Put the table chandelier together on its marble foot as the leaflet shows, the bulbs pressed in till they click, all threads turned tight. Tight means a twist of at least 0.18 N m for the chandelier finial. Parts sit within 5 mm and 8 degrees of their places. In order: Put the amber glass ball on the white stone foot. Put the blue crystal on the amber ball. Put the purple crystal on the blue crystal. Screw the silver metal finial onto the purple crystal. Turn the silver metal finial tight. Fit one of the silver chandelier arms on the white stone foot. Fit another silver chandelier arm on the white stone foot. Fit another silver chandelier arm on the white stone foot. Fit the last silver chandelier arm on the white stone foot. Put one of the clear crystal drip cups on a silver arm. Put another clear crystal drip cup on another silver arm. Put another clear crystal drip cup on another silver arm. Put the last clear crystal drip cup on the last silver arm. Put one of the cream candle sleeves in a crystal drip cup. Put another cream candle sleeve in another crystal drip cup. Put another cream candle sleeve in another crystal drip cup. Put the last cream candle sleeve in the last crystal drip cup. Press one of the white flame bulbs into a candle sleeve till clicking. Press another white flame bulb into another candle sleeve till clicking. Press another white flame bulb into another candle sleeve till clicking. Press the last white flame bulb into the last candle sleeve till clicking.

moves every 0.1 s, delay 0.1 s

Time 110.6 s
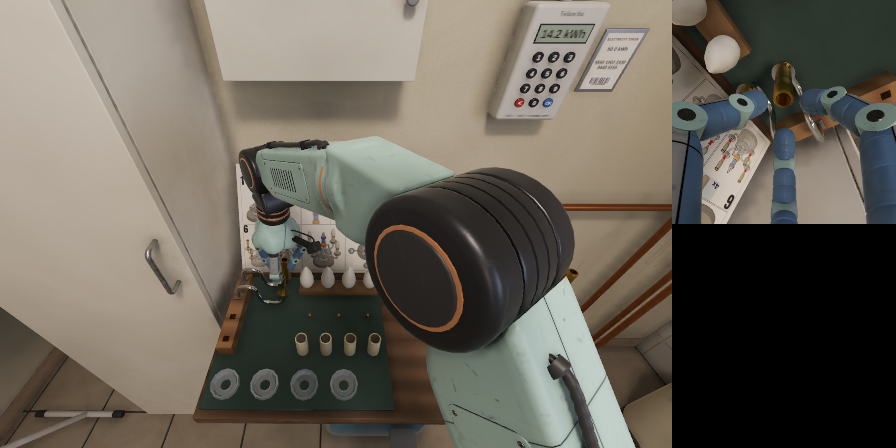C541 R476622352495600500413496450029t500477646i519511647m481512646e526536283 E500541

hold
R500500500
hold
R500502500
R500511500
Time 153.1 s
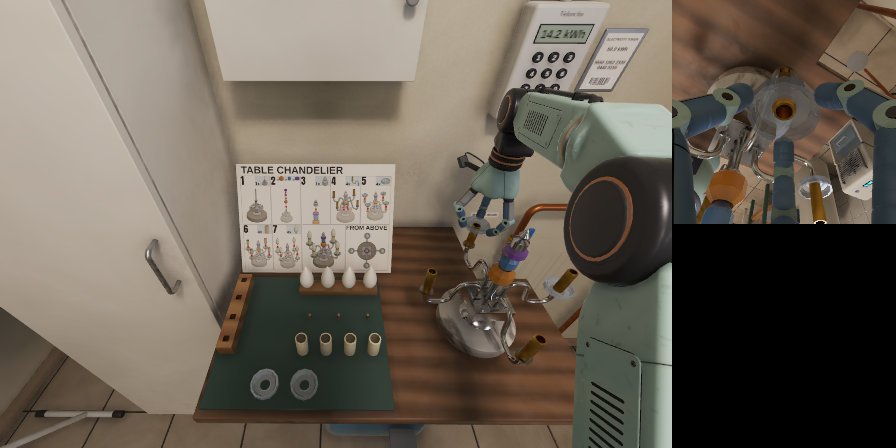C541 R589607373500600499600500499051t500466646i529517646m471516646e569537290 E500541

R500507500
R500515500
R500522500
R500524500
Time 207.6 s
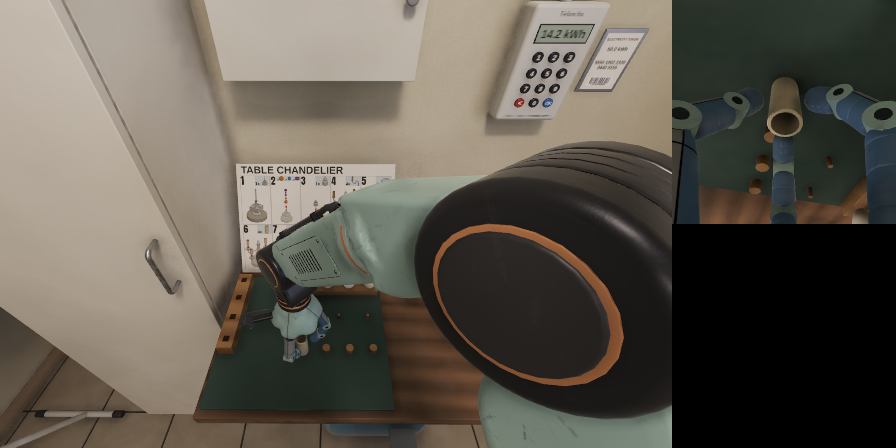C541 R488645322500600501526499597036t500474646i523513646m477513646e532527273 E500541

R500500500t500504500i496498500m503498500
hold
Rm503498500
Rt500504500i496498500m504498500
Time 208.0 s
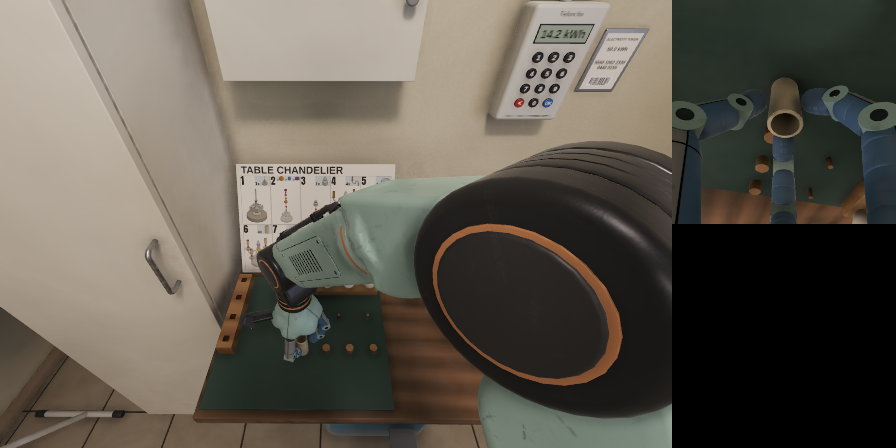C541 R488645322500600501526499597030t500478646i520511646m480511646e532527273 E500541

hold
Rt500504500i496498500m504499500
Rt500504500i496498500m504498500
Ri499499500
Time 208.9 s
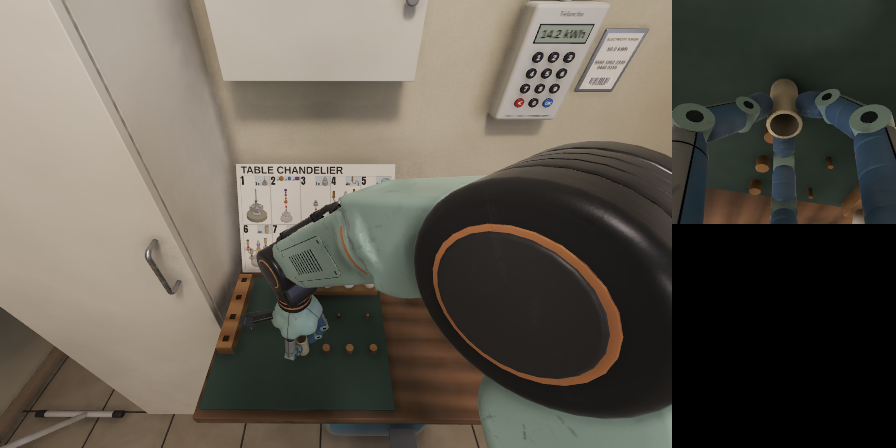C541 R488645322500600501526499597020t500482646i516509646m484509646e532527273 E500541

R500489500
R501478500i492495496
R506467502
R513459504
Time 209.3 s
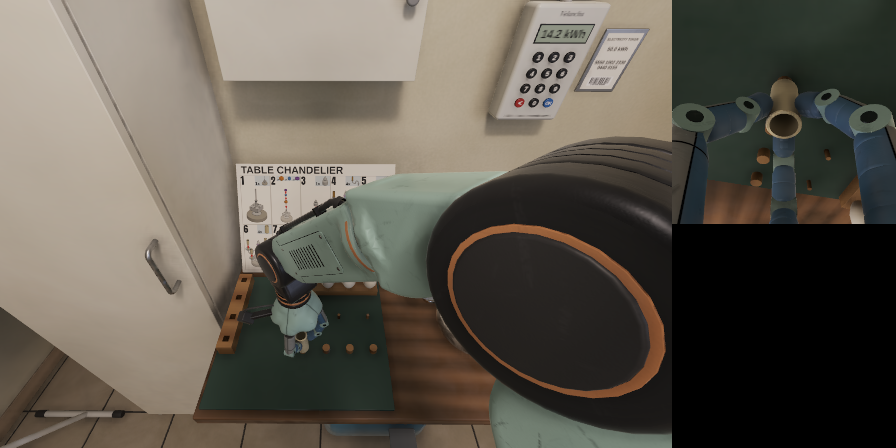C541 R489638322500600501526499597020t500482646i516509646m484509646e535523269 E500541

R523458506t500507497i491495495m508495496
R530462507t500508496i489494494m509494495
R534465509t500509496i488494494m511494495
R537468510500500499500t500510495m512494494
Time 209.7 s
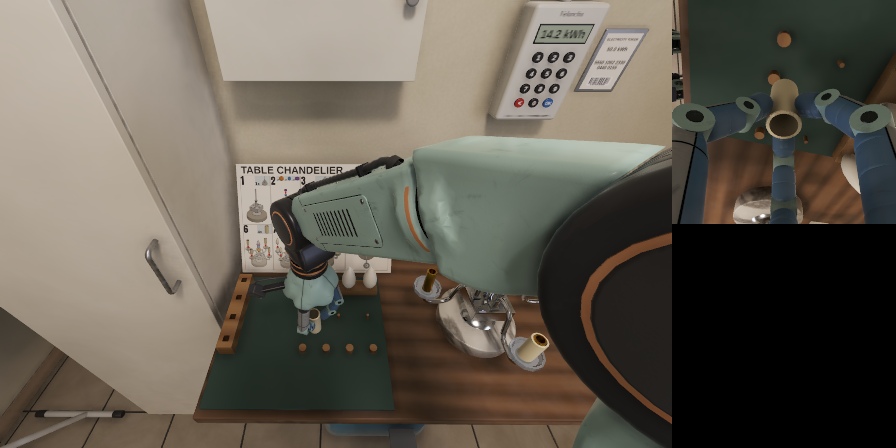C541 R499621325500600501526499597020t500482646i515509646m484509646e544518261 E500541

R539470511i488493494
R539472511
R541473511499500498500t500509496m512493494
R542474511
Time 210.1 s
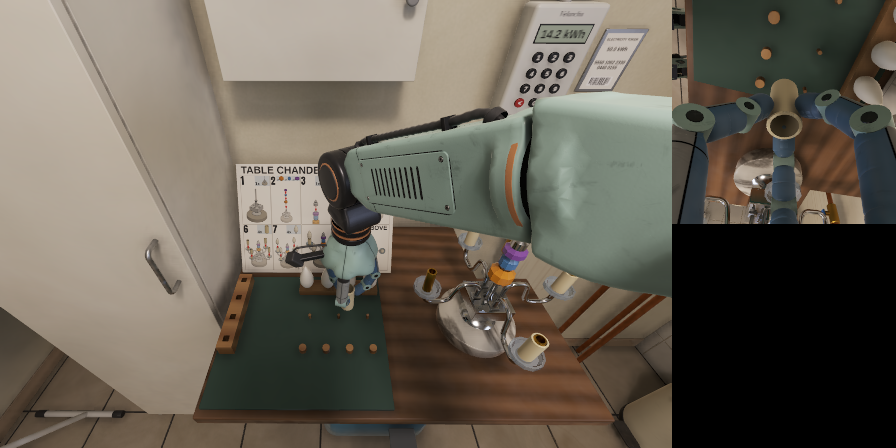C541 R516608329500600501526499597020t500483646i515509646m484509646e551515256 E500541

R542476511
R543477511
R544480512
R543482512
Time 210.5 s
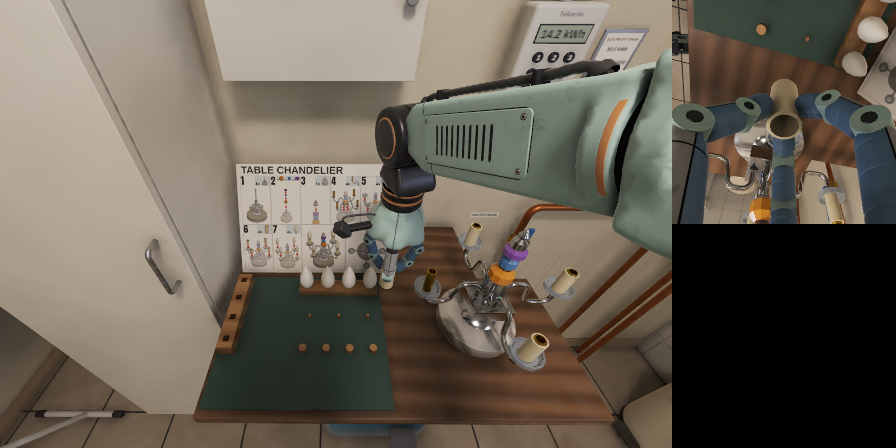C541 R535597334501600500526500597020t500483646i515509646m484509646e555514253 E500541

R538487510
R531493508
R522499506501500498500
R515504504
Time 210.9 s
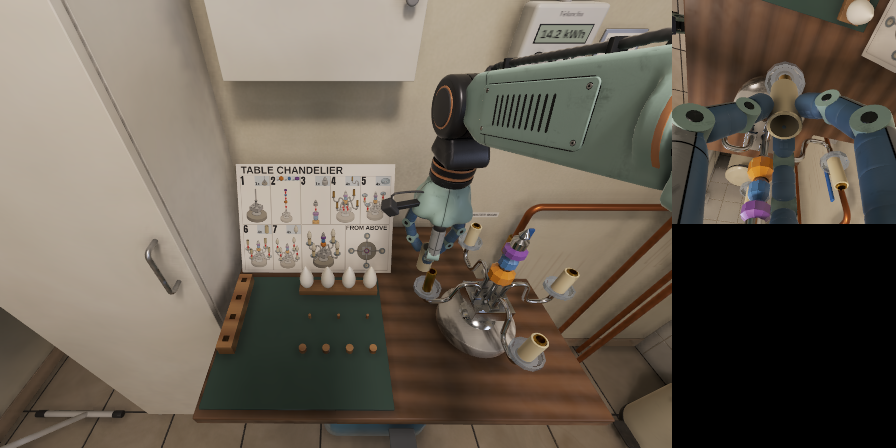C541 R551592338501600500526500597020t500483646i515509646m484509646e556514253 E500541

R508505502
R503505501
R501504500
R500502500
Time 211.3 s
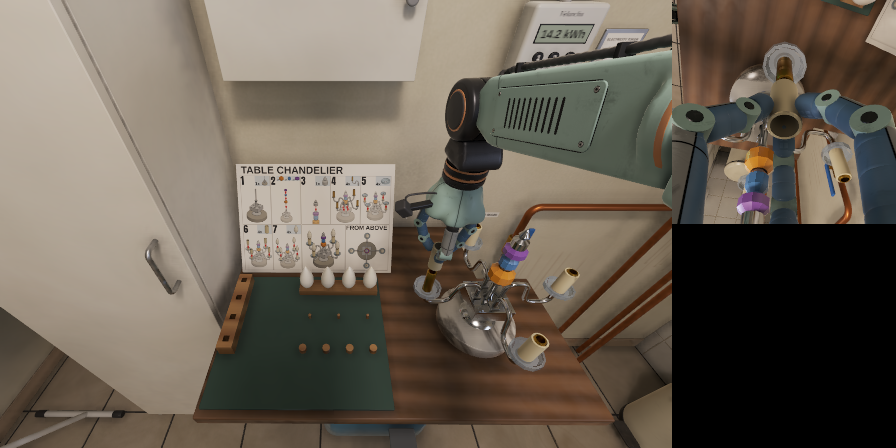C541 R554595338503600501526499597020t500483646i515509646m484509646e557514254 E500541

hold
hold
R500506500
R500512501500500501500
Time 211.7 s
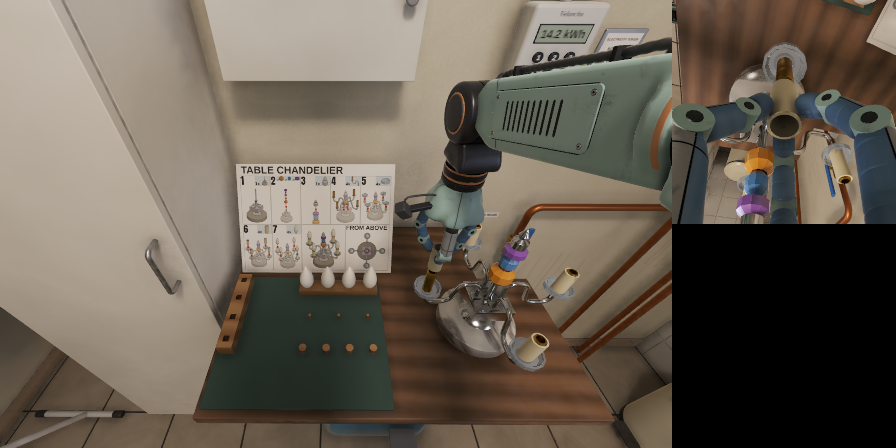C541 R554596338503600501526499597020t500483646i515509646m484509646e557514254 E500541

R500512501
R500510500
R500506500
hold
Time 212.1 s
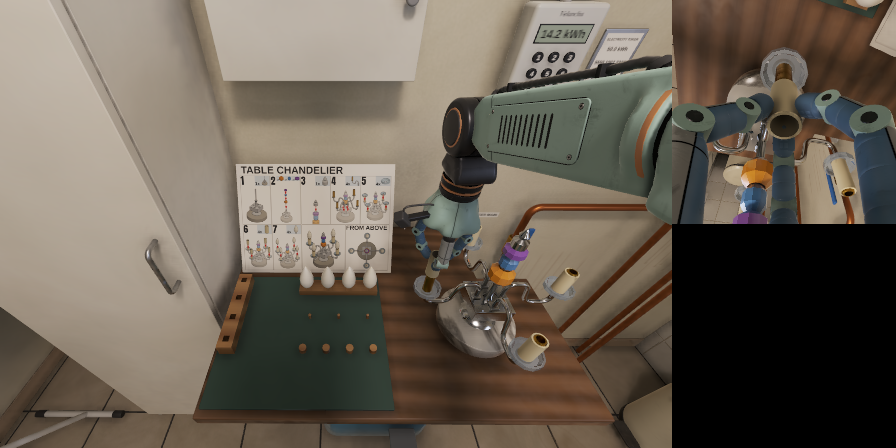C541 R554600339502600501526499597020t500483646i515509646m484509646e557514255 E500541

hold
hold
R500512500
R500524500
R501529500
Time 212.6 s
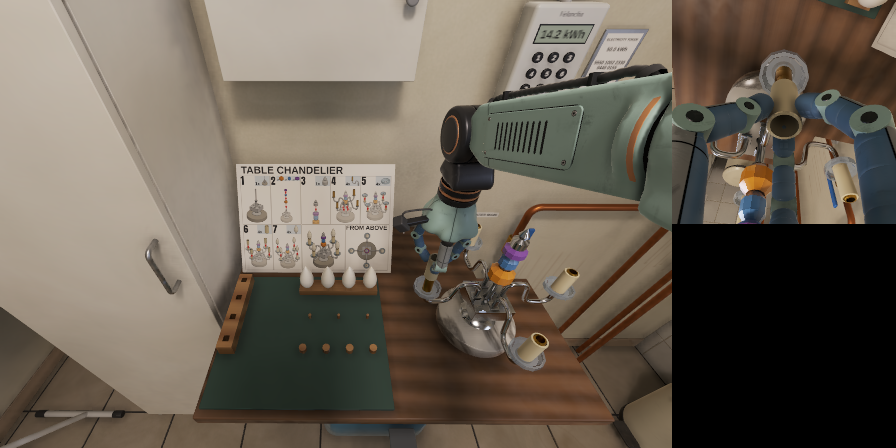C541 R554605339502600500526499597020t500483646i515509646m484509646e557515257 E500541

R501526500t500507497i491494495m509495496
R500516500t500502499i497498499m503498499
Rt500499500i501501500m499501500
Rt500497500i503502500m497502500
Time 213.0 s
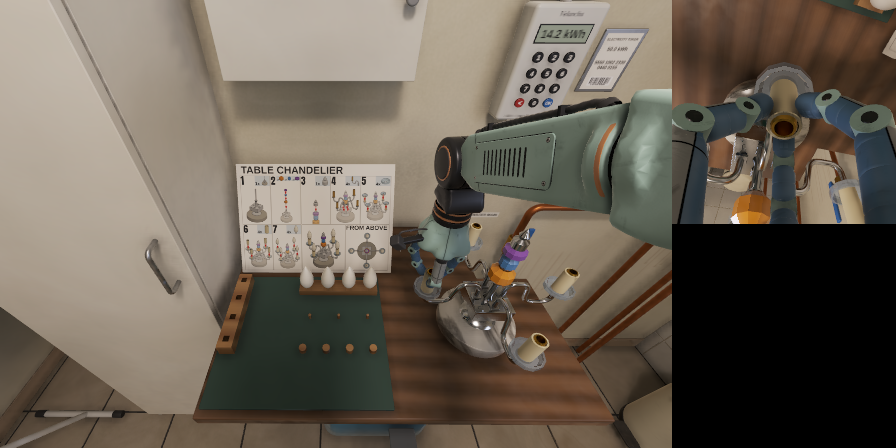C541 R554612339502600501526499597022t500482646i516510646m483509646e556516259 E500541

Rt500495500i504503500m496502500
R500500500i503502500m497502500
Ri503502500
Rt500498500i502501500m498501500
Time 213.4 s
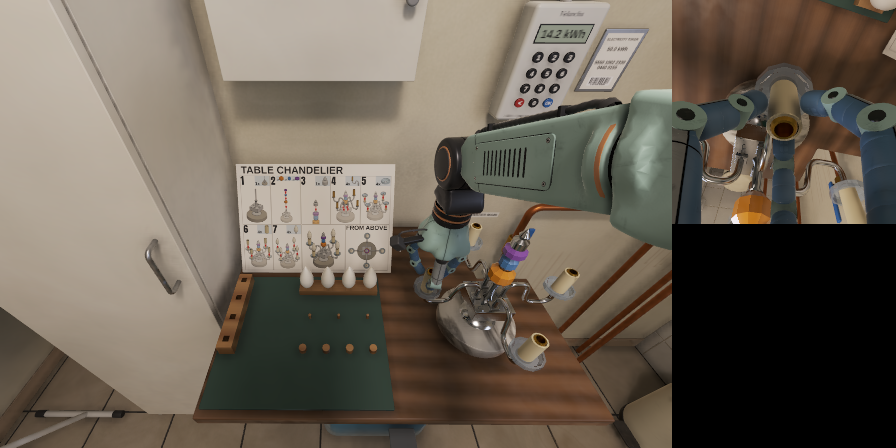C541 R554612339502600501526499597031t500477646i520512646m480512646e557516259 E500541

R500498500i502501500
R500490500t500498501m499501501
R499481501t500493501i506503501m494503501
R494481505500501500500
R487488511499503500500i505502500
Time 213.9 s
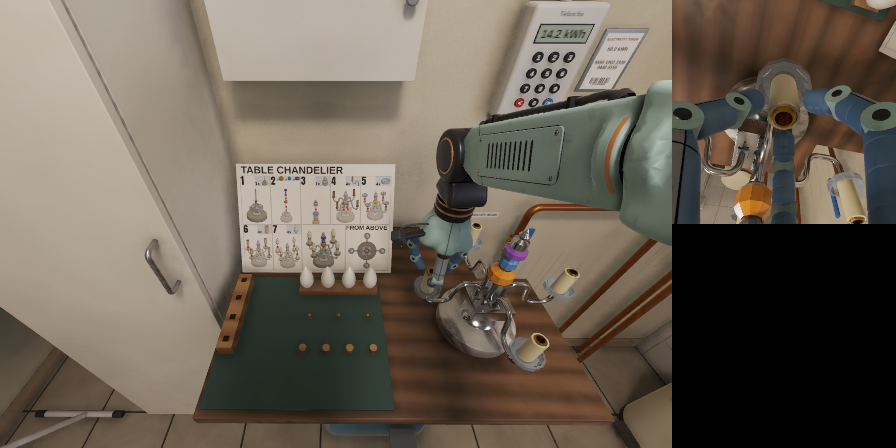C541 R553607339502600501526499597039t500472647i523514647m476513647e556515258 E500541

R477499522499505500500
R468509530500508501500m499501500
R465519532501509501500
R466526530501510501500
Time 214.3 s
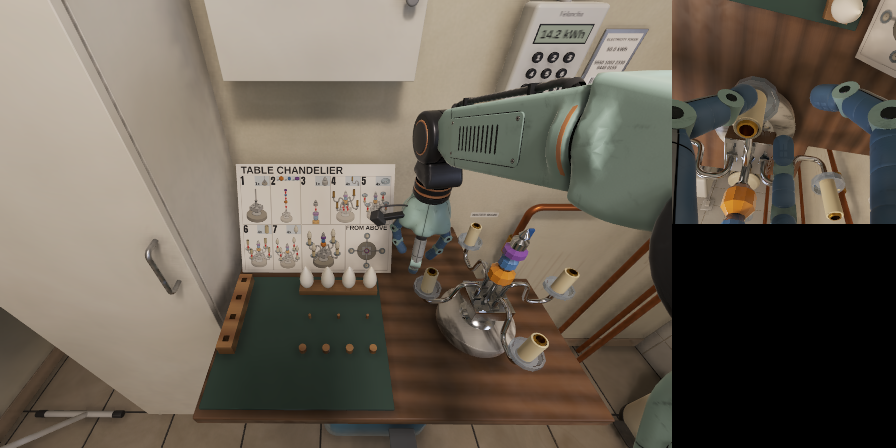C541 R543608349502600500535499594046t500469647i527515646m473515647e553521270 E500541

R470533527500510501500
R474536524500509501500
R482531517501507501500
R490523510501504501500
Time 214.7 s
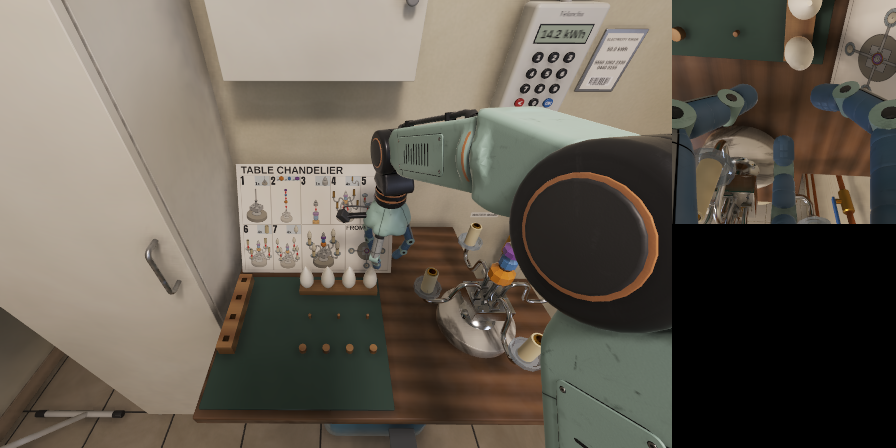C541 R530622361501600499548500588046t500469647i527515646m473515647e547530283 E500541

R496514504
R499507501501501500500
R500503500
hold
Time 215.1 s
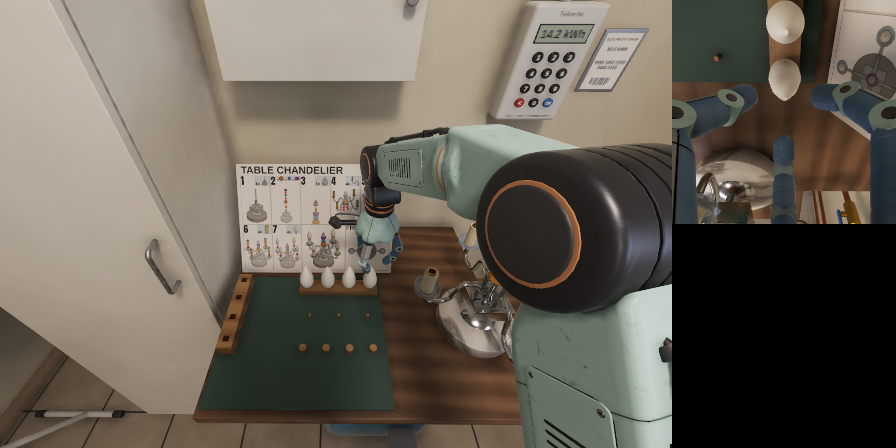C541 R528627362501600500550499586046t500469647i527515646m473515647e547531285 E500541

hold
R500510500
R500520500
R500527500
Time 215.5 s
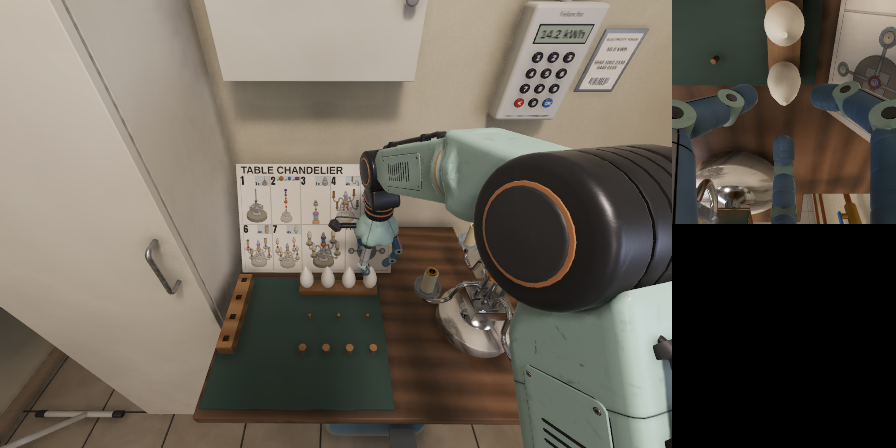C541 R528631363501600500550499586046t500469647i527515646m473515647e546533286 E500541

R500530500
R500529500
R500524500
R500513500
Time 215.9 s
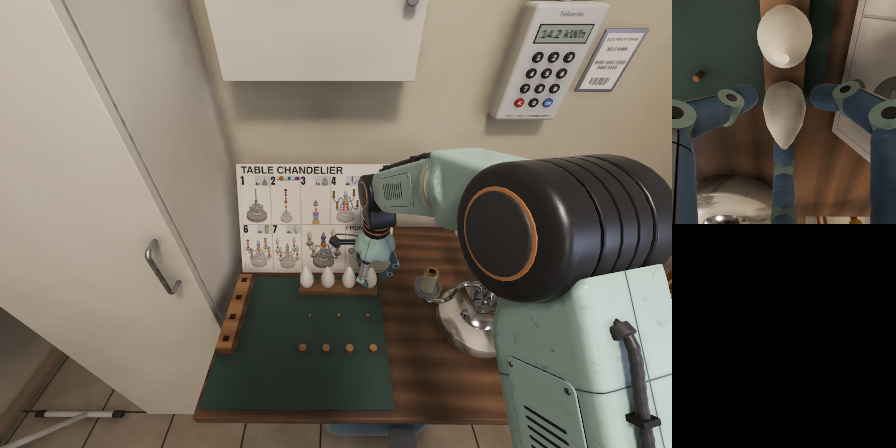C541 R528642362501600500550500586046t500469647i527515646m473515647e546536289 E500541

R500504500
hold
Rt500506500i496498501m505497500
hold
Rt500506500i496498500m505497500
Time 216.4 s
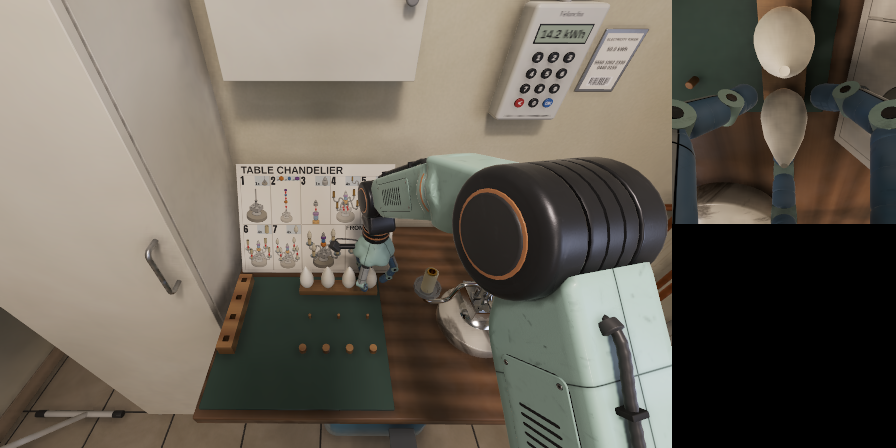C541 R528644363500600500550499586045t500470647i527515647m473515647e545537291 E500541

Rt500506500i495497500m505497500
Rt500506500i494497500m505497500
Rt500506500i495497500m505497500
Rt500504498i495497497m506497497
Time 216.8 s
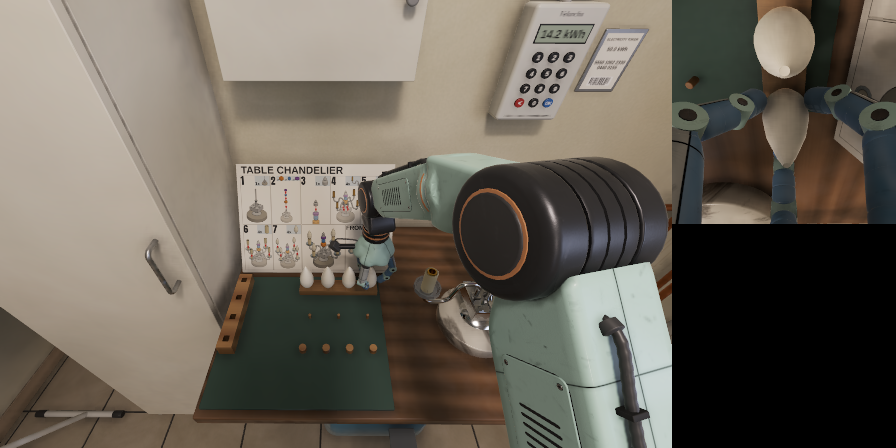C541 R528644363500600501550499586032t500477647i522513647m479512647e545537291 E500541

Rt500511494i486492492m515492492
Rt500517491i478487487m522487487
Rt500519491i477487487m523486486
R500498500
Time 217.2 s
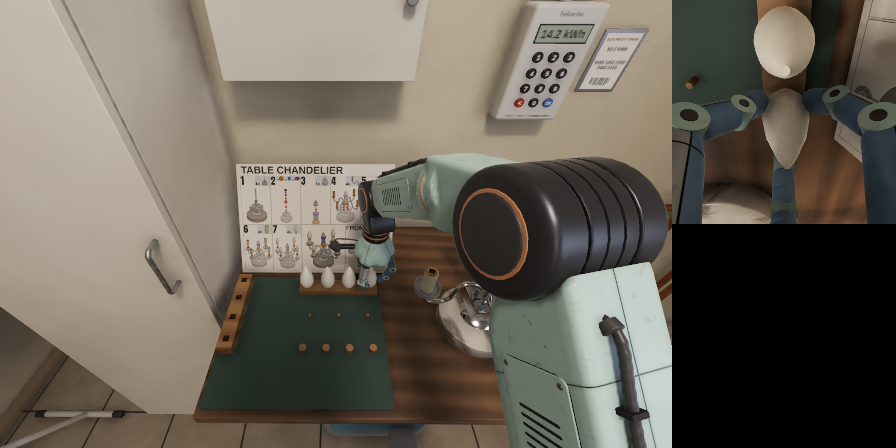C541 R528644363500600500550499586029t500479646i520512646m481511646e545537291 E500541

R500487500
R502475500
R509462501
R516454501
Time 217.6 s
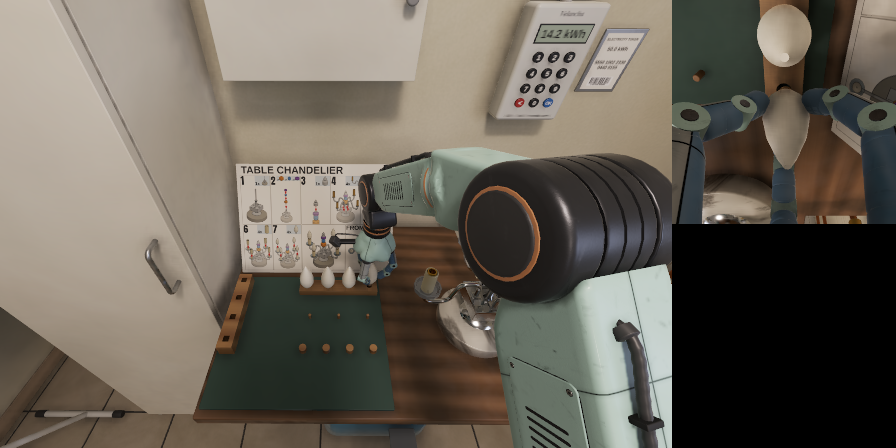C541 R529637362500600501550499586028t500479646i520512646m481511646e547533287 E500541

R524452501
R530456501
R535458501
R537461501
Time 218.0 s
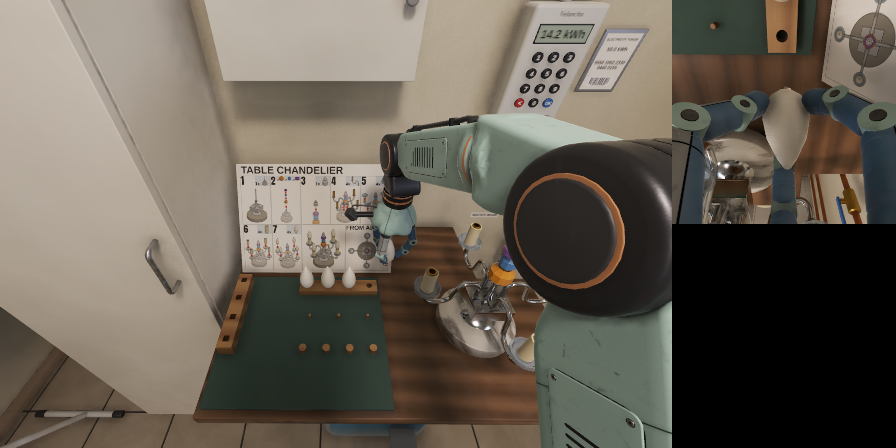C541 R540617363500600501550499586028t500479646i520512646m481511646e552527280 E500541

R540463500500500500500
R542465499
R543468498499500500500
R545470498
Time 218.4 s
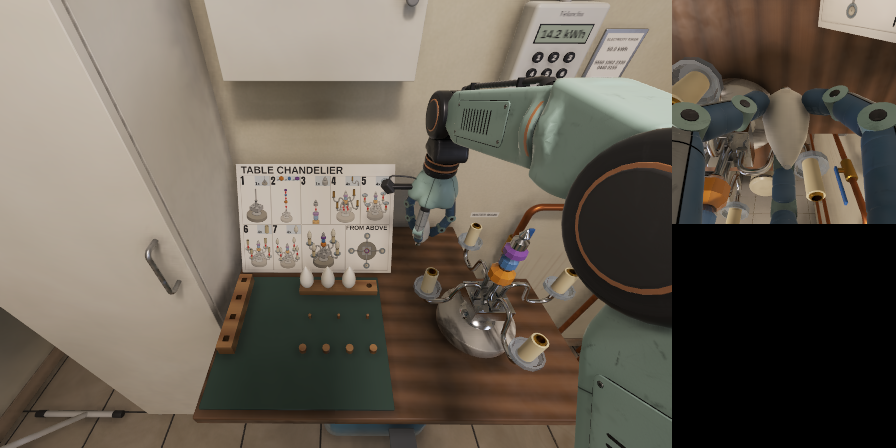C541 R558601362500600501550499586028t500479646i520512646m481511646e558525277 E500541

R547473497
R549475495500500500500
R549479494
R550482493
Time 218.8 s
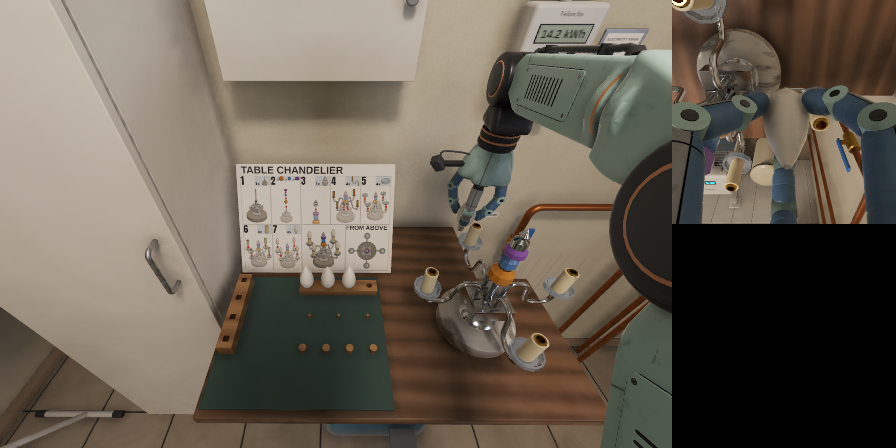C541 R579589360499600501550500586028t500479646i520512646m481511646e565524275 E500541

R551486491
R552490489
R553495486
R552499483
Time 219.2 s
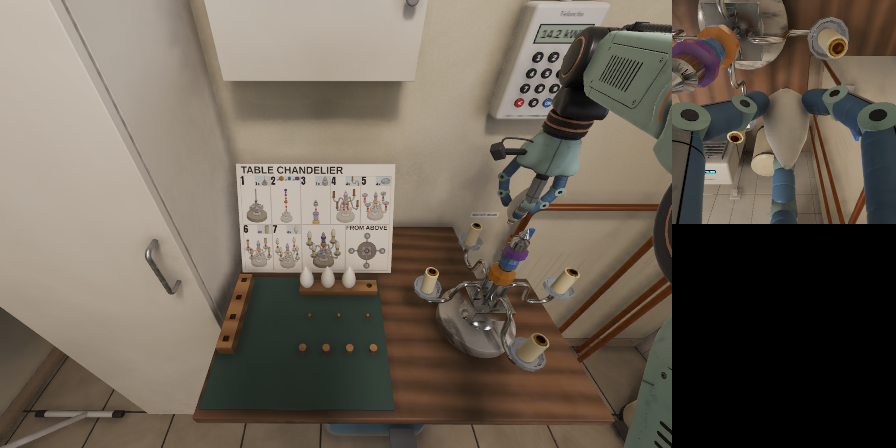C541 R601583356499600500550500586028t500479646i520512646m481511646e572525275 E500541

R549506479
R543513475500500500500
R530515475
R518515477
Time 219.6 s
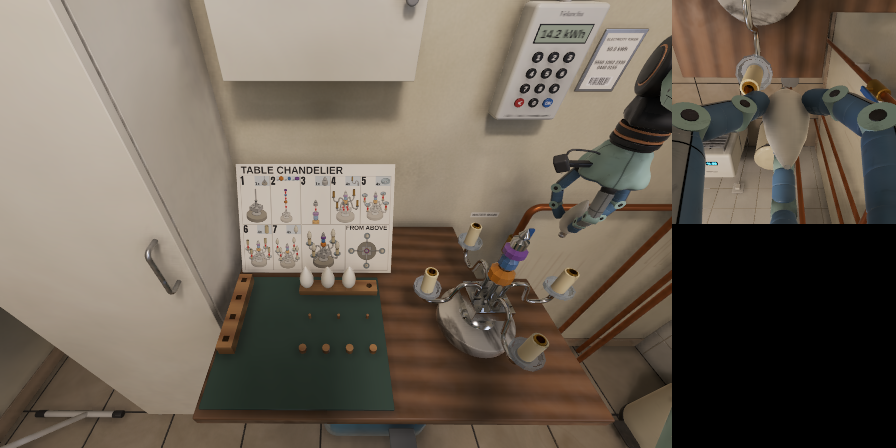C541 R621587346498600500550501586028t500479646i520512646m481511646e577524271 E500541

R507512483
R501509487
R499506491
R499504494
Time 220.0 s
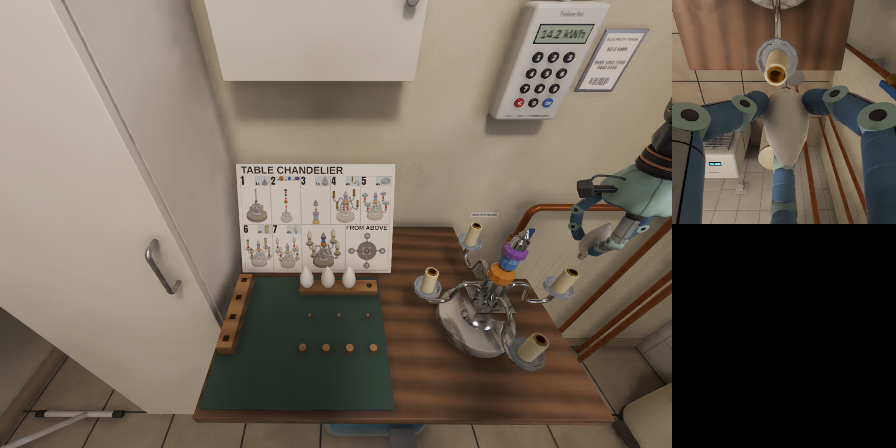C541 R624592339499600500550500586028t500479646i520512646m481511646e576522268 E500541

R499502497
R499501499
hold
hold
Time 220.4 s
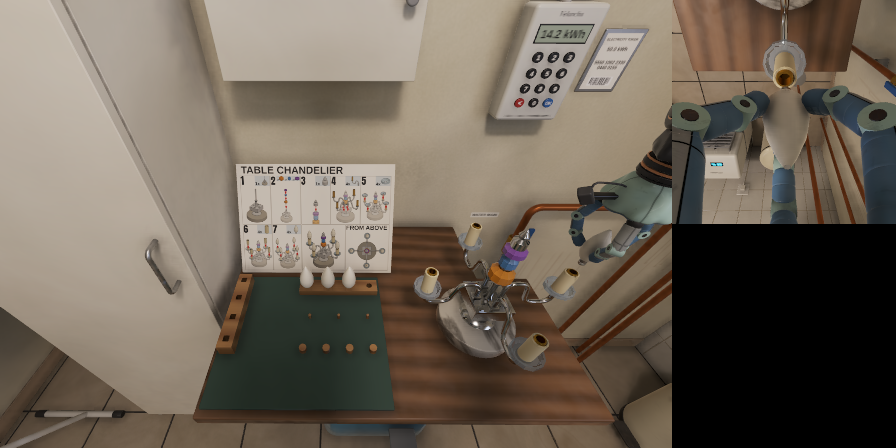C541 R624593338499600500550500586028t500479646i520512646m481511646e576521267 E500541

Rm523488487
hold
hold
R499505500
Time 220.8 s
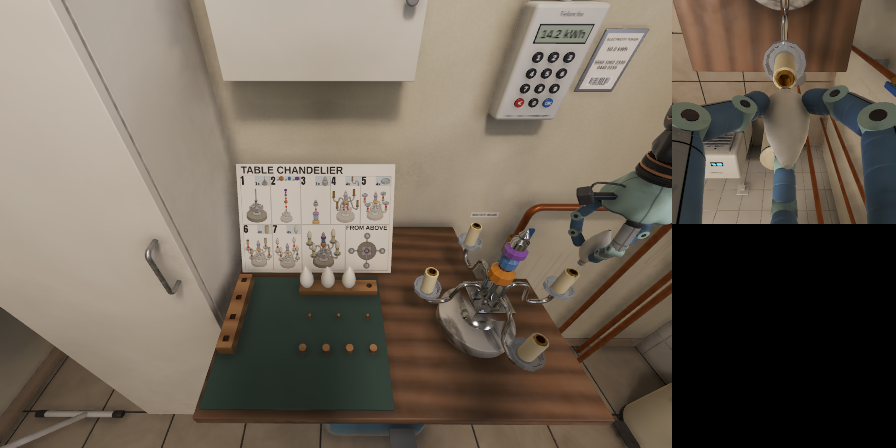C541 R623593338499600500550500586028t500479646i520512646m481512646e576521267 E500541

R499510499
R500512500
R500512500500500501500
R500511500
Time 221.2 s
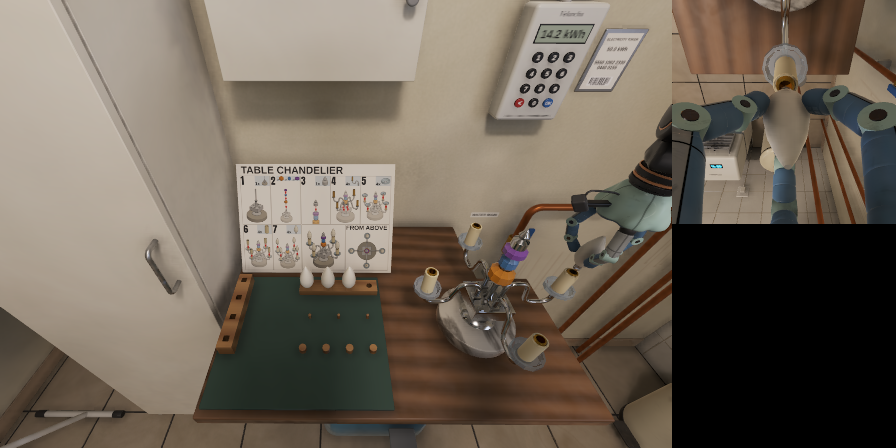C541 R623598337498600500550501586028t500479646i521512646m481512646e576521268 E500541

R500510500
R500506500
hold
hold
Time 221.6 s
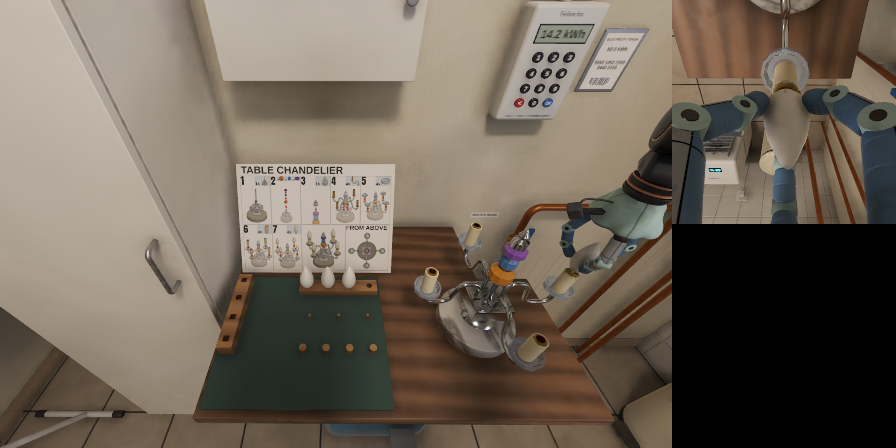C541 R623600337498600500550501586028t500479646i521512646m481512646e576522268 E500541

R500503500i477487487m522486488
R500506500
R500508500
R501508500500500501500
R501509500
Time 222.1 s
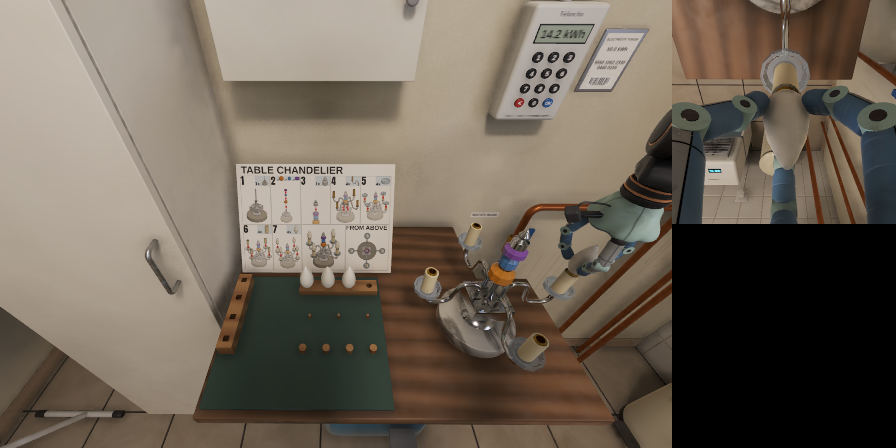C541 R623602338498600500550501586028t500479646i520512646m481511646e577522269 E500541

R500511500500500501500
R499511500
R499510500m523487487
R499510500499500501500
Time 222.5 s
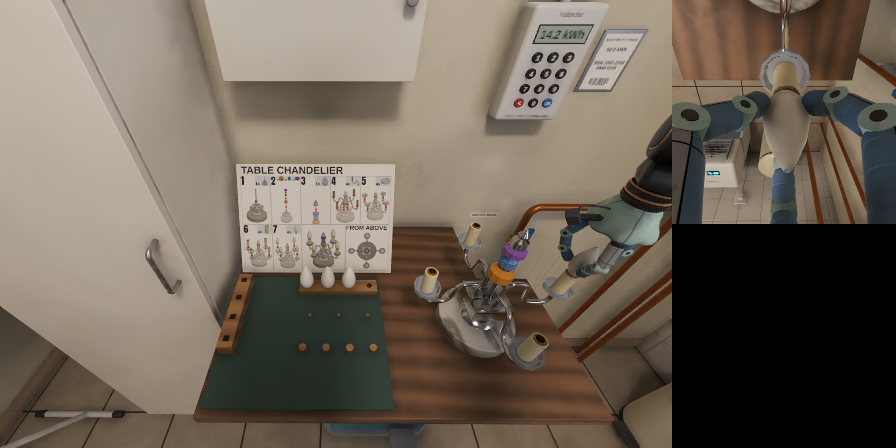C541 R624603338497600501550500586028t500480646i520512646m480511646e577522269 E500541

R499509500
R498504501
R497500501499500499500
R498497500
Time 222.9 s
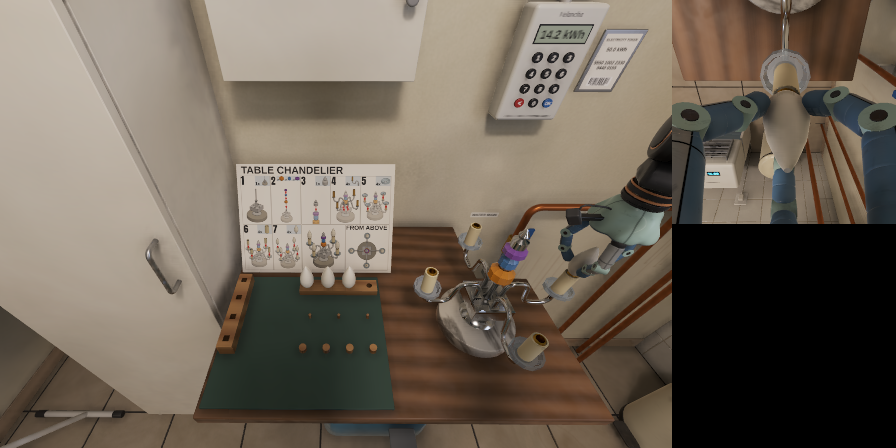C541 R624603338497600500550501586028t500480646i520512646m480511646e577522269 E500541

R498496500500500499500
R499497500
R500498500
hold
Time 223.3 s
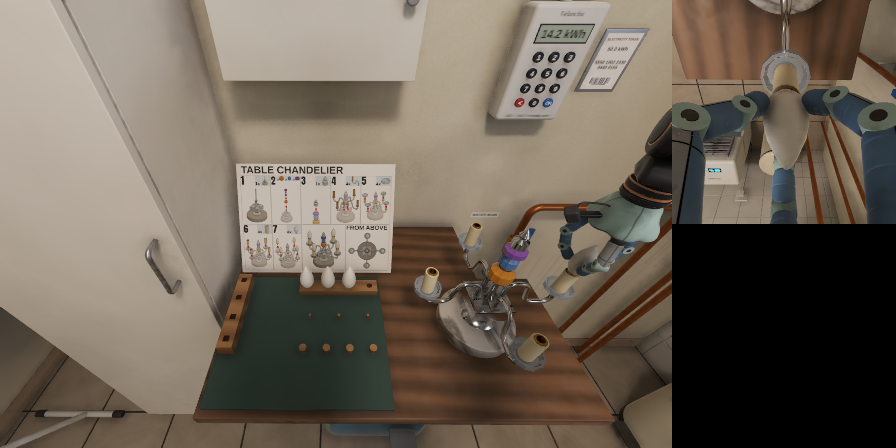C541 R623602337498600500550501586028t500479646i520512646m481511646e576522268 E500541

hold
R500500500
R499502500499500499500t500514494i482490491m517490491
Rt500505498i494496498m506496498
Rt500499500i501500500m499500500
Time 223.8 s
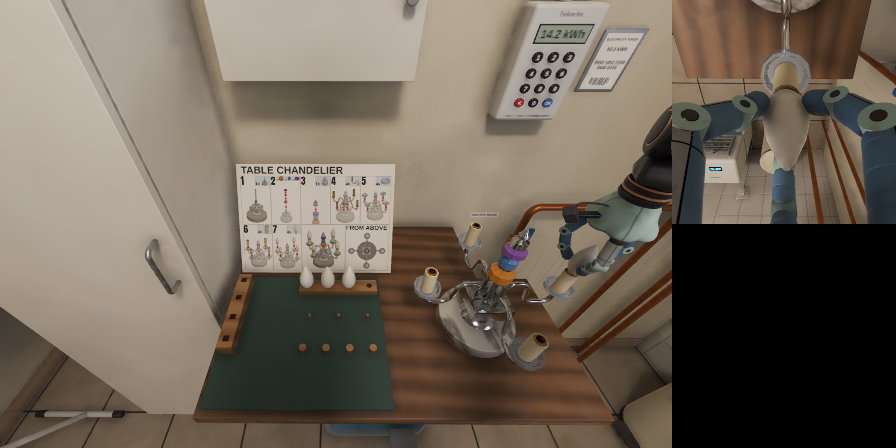C541 R623602337499600499550501586030t500479646i520512646m480512647e576522268 E500541

Rt500497500i503501500m498501500
Rt500495500i504502500m497502500
Rt500492500i506503500m495503500
Rm495503499
Rt500496500i502501500m497502500
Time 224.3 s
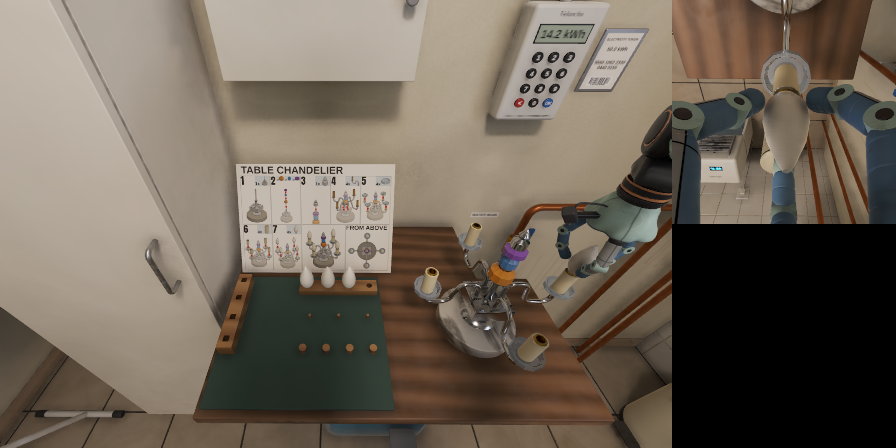C541 R623602337499600499550501586041t500472646i525515646m475514647e576522268 E500541

R500498500m499501500
R500488500
R501476500
R500463501
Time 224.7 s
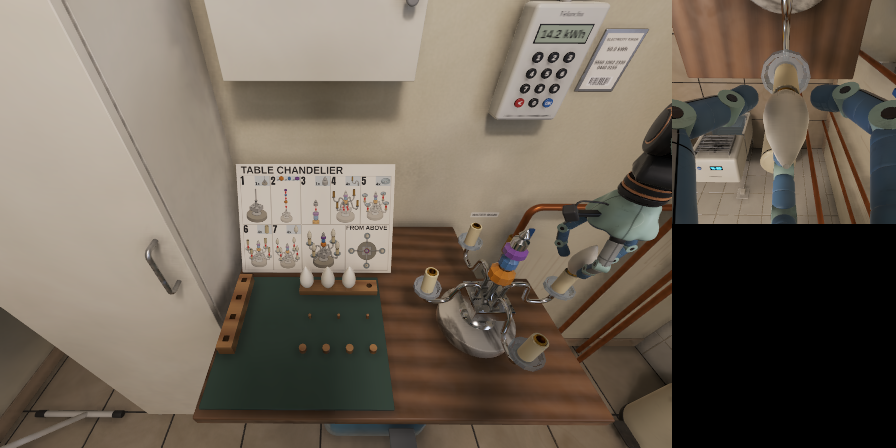C541 R623599337499600499550501586045t500470646i526516646m473515646e575521267 E500541

R497456502t500499500i501500500
R486458508
R473465516
R462475521
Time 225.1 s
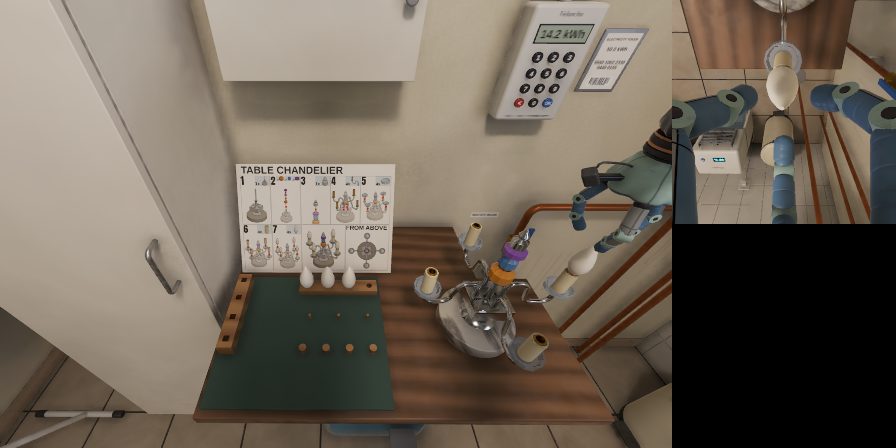C541 R619581340499600500550501586046t500469646i527515646m474515646e573521267 E500541

R455483522
R452491521
R450497520
R449504518
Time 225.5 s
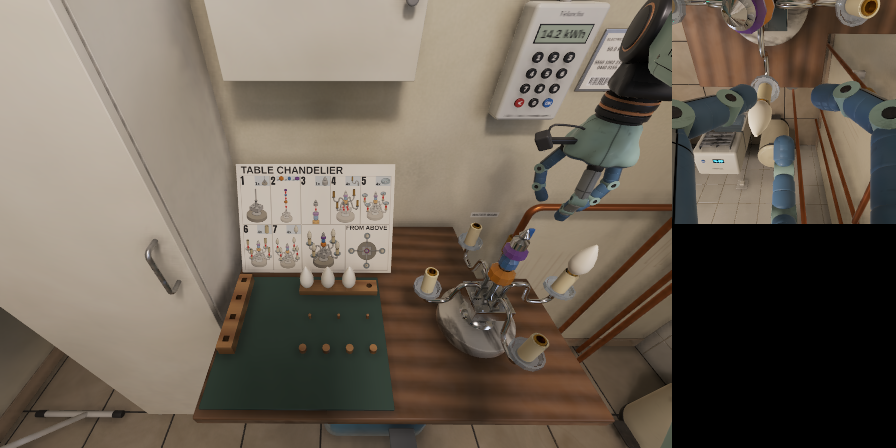C541 R602574348500600499550501586046t500469646i527516646m474515646e570521270 E500541

R449508517
R450511515
R450515513
R451518511501500500500
